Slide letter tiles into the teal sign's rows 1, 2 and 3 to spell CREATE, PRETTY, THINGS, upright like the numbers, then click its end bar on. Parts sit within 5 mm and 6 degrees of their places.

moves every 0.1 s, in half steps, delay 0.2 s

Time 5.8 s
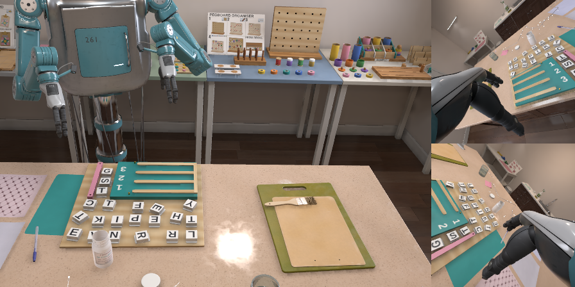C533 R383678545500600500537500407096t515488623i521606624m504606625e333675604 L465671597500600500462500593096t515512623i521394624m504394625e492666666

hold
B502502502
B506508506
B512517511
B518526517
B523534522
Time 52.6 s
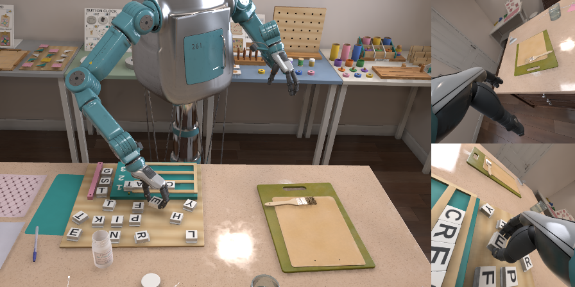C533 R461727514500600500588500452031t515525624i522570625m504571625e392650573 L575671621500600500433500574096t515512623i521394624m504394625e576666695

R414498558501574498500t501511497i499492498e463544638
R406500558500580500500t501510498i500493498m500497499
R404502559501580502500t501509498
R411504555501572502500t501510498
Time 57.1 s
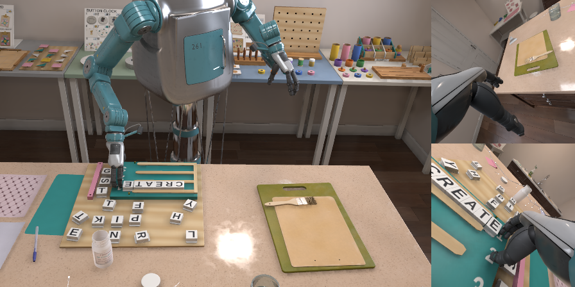C533 R427733545500600500504500400045t515517624i521577626m504577626e394666632 L574670621500600500432500574096t515512623i521394624m504394625e576666695

R540500502
R535500501
R525500502
R513500501i500499500
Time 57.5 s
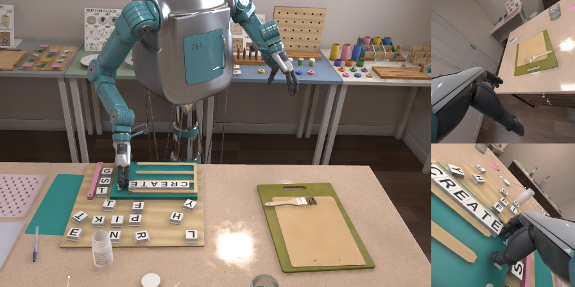C533 R433733545500600500504500400045t515517624i521577626m504577626e397668632 L575671621500600500432500574096t515512623i521394624m504394625e576666695

R504500501
hold
hold
R502500499
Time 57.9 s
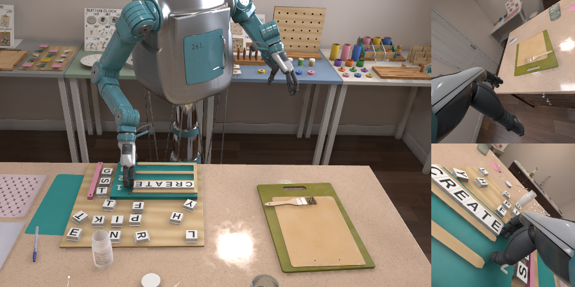C533 R436733546500600500504500400045t515517624i521577626m504577626e400670632 L574671621500600500433500574096t515512623i521394624m504394625e576666695

R502498499
R500494500
R498486501e486492495
R498472499i500500499e482490494
R498464494
R504472476i500501500
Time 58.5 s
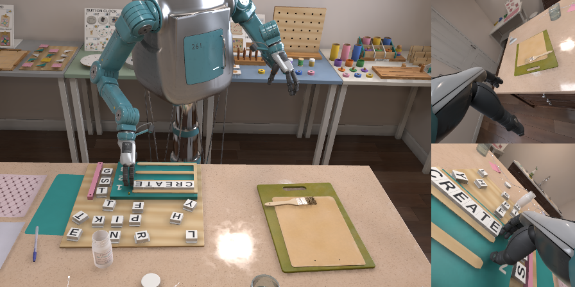C533 R436730546500600500504500400045t515517624i521576626m504577626e399669632 L575670621500600500433500574096t515512623i521394624m504394625e576666695

R509486450
R519496416
R526498387500502500500
R530500372
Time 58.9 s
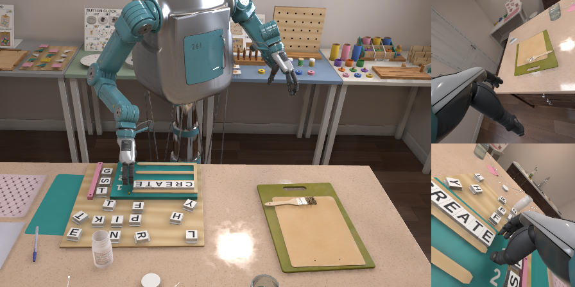C533 R438726538500600500504500400045t515517624i521577625m504577626e398670627 L575671621500600500432500574096t515512623i521394624m504394625e576666695

R529504370500502500500
R526510381500502500500
R523516401
R516520436
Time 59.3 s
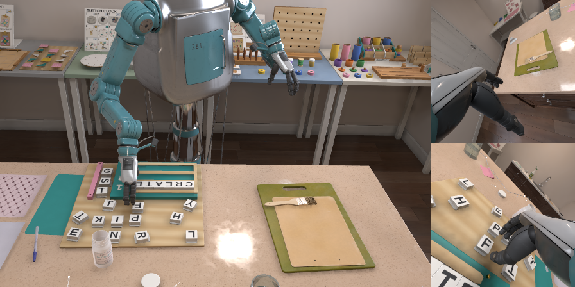C533 R444727512500600500503500400045t515517624i521577625m504577626e406675603 L575671621500600500432500574096t515512623i521394624m504394625e576666695

R508522467
R503518489
R501510498
hold
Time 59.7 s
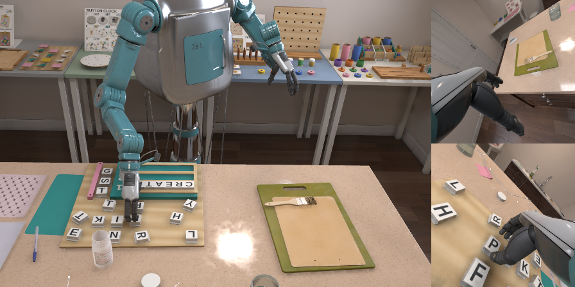C533 R447731500500600500503500400045t515517624i521577625m504577626e414674589 L575671621500600500433500574096t515512623i521394624m504394625e576666695

hold
hold
R500512500t500502500i500498500m500498500
R500526500t500505500
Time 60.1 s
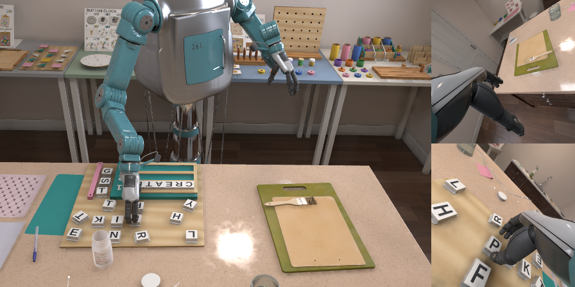C533 R447731500500600500503500400045t515517624i521577625m504577626e414675589 L575671621500600500433500574096t515512623i521394624m504394625e576666695

R502528499t500502500
R502522499
R500512500t500499500
R501504502
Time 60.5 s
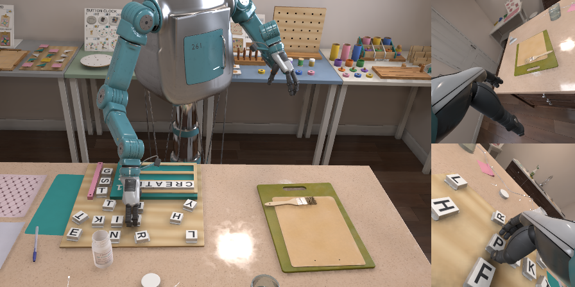C533 R447736500500600500503500400041t515519625i521575625m504575626e416675589 L575671621500600500433500574096t515512623i521394624m504394625e576666695

hold
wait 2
R498500499t500505500i500495500m500494500
R496500499
Ri500495500
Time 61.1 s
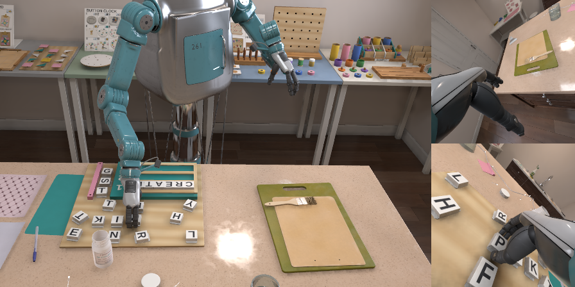C533 R447737500500600500503500400041t515519625i521575625m504575626e416675589 L575671621500600500433500574096t515512623i521394624m504394625e576666695

R498496501t500506499m500498499
R500484500t501514497i500493498m501496498
R500470500t501518496i500491498m501494498
R498456507t501514497i500492498
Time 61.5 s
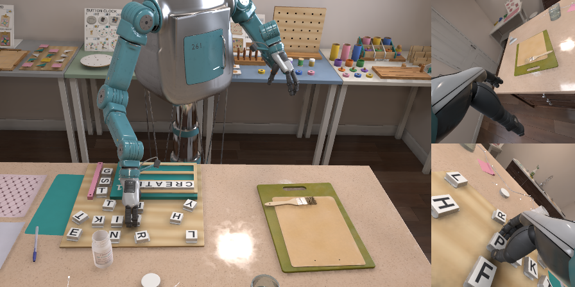C533 R446737500500600500503500400034t515522625i521571625m504571626e416675589 L575671621500600500433500574096t515512623i521394624m504394625e576666695

R493452520m500493498
R487462551t501512497
R479478582500498500500t501511498i499494499e450496569
R471492609t501510498m500494498
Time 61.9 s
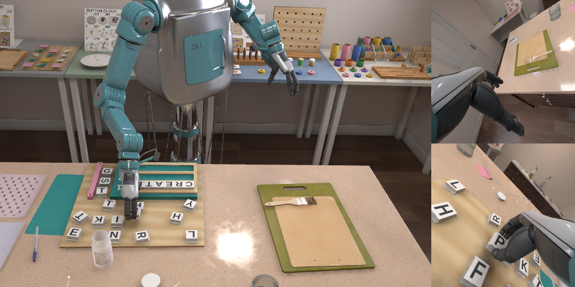C533 R446727503500600500503500400032t515524624i522570625m504572626e410675594 L575671621500600500433500574096t515512623i521394624m504394625e576666695

R465500625
R464502630502498499500t501509498i500495499
R464502630
R469504616t500508498
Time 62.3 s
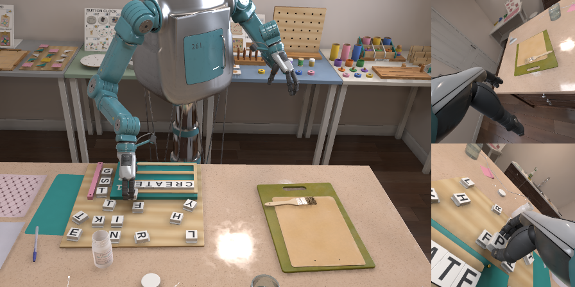C533 R440726523500600499504499400032t515524624i521570625m504571626e402673610 L574671621500600500433500574096t515512623i521394624m504394625e576666695

R473504598500498500500
R482506565t500509498m500495499e480468557
R490510534t501511498i500494499e483478523
R497510511t501512498e490492503
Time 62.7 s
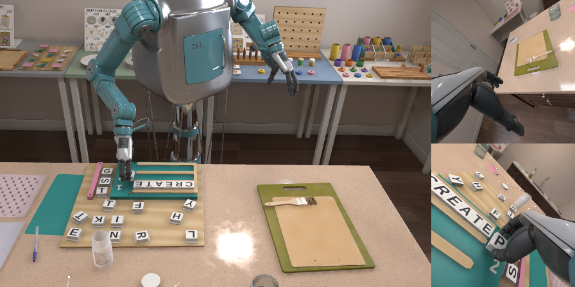C533 R433726549500600499505499400032t515523624i521570625m504571625e394665636 L575671621500600500433500574096t515512623i521394624m504394625e576666695

Rm500494498
R501504502t500511498
Rt500509498i499494499m500495498
Rt500508498i499495499
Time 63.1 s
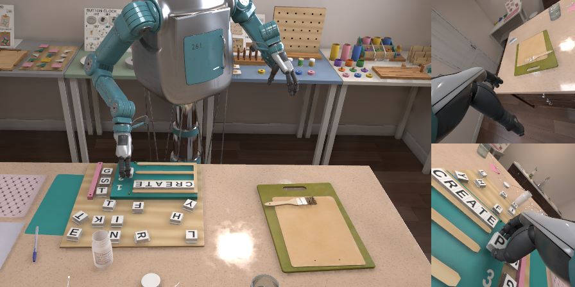C533 R432727551500600500505500400032t515524624i521570625m504571626e393664637 L575671621500600500432500574096t515512623i521394624m504394625e576666695

Rt500508499i500496499
Rt500508499
R500502500
R498510501500496500500t500509498
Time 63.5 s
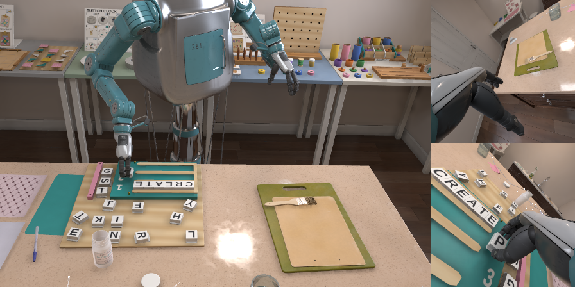C533 R432728552500600500505500400033t515523625i521570625m504571625e393664637 L575671621500600500433500574096t515512623i521394624m504394625e576666695

R498518501
R498524501500496500500
R500522500
R502512501i500495499
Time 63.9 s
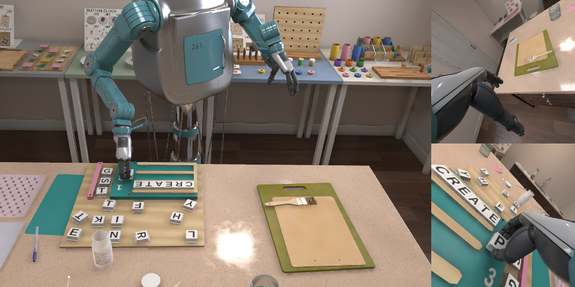C533 R432731552500600500508500400032t515523624i521570625m504571625e393664636 L574671621500600500433500574096t515512623i521394624m504394625e576666695

R504504501t500510498
R508502500
R508502500
R508502500m501495499
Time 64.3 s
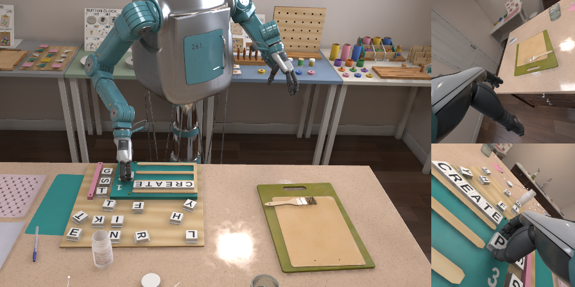C533 R432732552500600500508500400032t515523624i521570625m504571625e394664636 L575671621500600500433500574096t515512623i521394624m504394625e576666695

Rt500511498
R502502501
hold
hold
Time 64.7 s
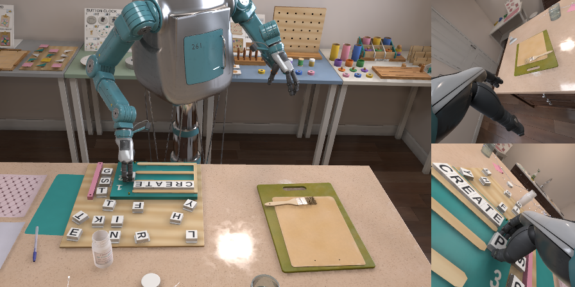C533 R434732552500600499508499400032t515523624i521570625m504571626e395665636 L575671621500600500433500574096t515512623i521394624m504394625e576666695

R502502501t500505499i500497499m500497499
R504502501t501500500i500499500m500499500
R506502500t500499500i500501500m500501500
R506500500t500499500i500502500m500502500
R504494501t500498500i500503500m500503500
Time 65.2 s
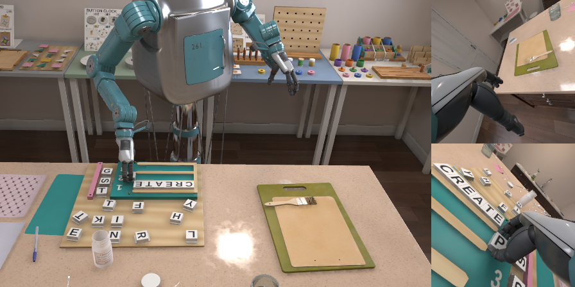C533 R434733552500600499508499400034t515522624i522570625m504571626e395665636 L575671621500600500433500574096t515512623i521394624m504394625e576666695

R502484499t500497500i500503500m500504500
R502470491500498500500t500496500i500504500m500504500
R504462478
R514474444500496500500t500498500
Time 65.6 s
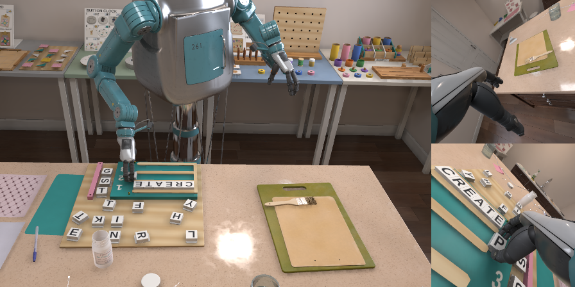C533 R435730552500600500508500400040t515520624i522574625m504575626e394665636 L575671621500600500433500574096t515512623i521394624m504394625e576666695

R526488410500492500500
R532498382500490500500
R537500366500488500500
R539498361500488500500
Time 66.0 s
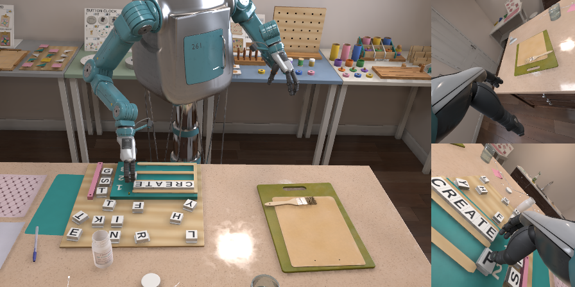C533 R438726541500600500512500401044t515517624i522576625m504577626e394668625 L574670621500600500432500574096t515512623i521394624m504394625e576666695

R539496359500488500500
R539500359500488500500
R539504361498488501500
R535510375498490501500
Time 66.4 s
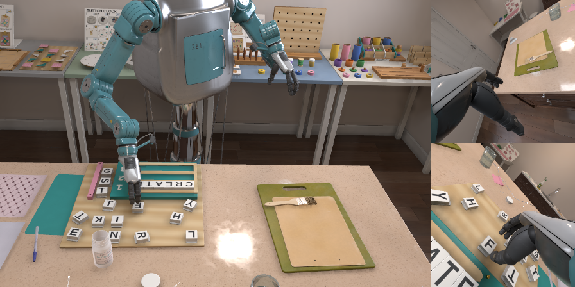C533 R446726512500600501520501402044t515517624i522576625m504577626e401670596 L574671621500600500432500574096t515512623i521394624m504394625e576666695

R530518397498492499500
R521522432498494499500
R511522464
R505518488500498500500
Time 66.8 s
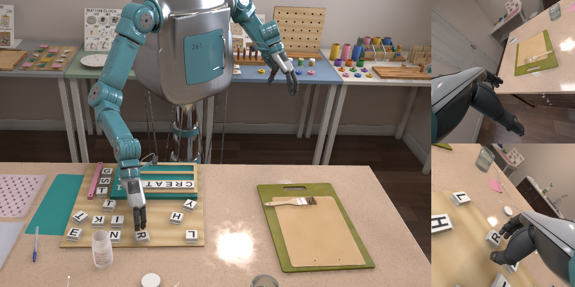C533 R454729484500600500528500404044t515517624i522576625m504577626e418665570 L575671621500600500432500574096t515512623i521394624m504394625e576666695

R504510499
R502506501
hold
hold
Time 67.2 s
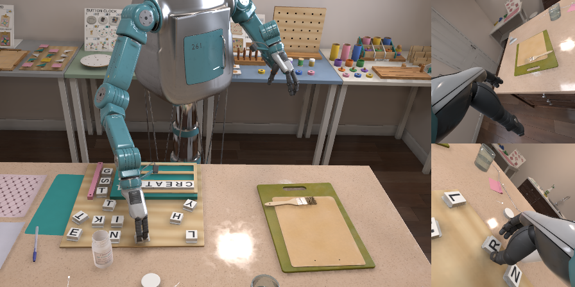C533 R455731481500600501529500404044t515517624i522576625m504577626e420665568 L574671621500600500433500574096t515512623i521394624m504394625e576666695

hold
R502512501t500503500i499499500m500499500
R504526501t501507499i499496500m500497499
R504528501t500501500i500499500m500498500
